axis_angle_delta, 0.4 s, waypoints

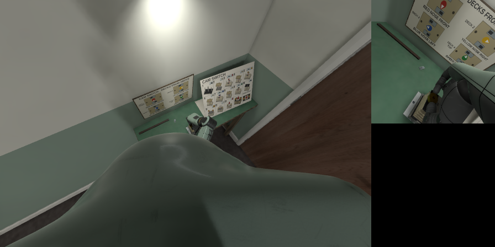R 503 -157 71, 2 1 -100, 93 38 2, 14, tips 23 33 128, 23 78 131, 8 54 76, -13 51 67. Camera 91 -14 965, 44 -10 -89, -22 -98 0

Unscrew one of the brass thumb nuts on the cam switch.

position: -0.1 0.0 0.0; rotation: -0.01 -0.02 -1.00 28.0; gripper: 1.3; thumb: -0.1 0.0 0.1; index: 0.0 0.0 0.0; middle: 0.0 -0.2 1.3; ring: 0.0 -0.2 1.1
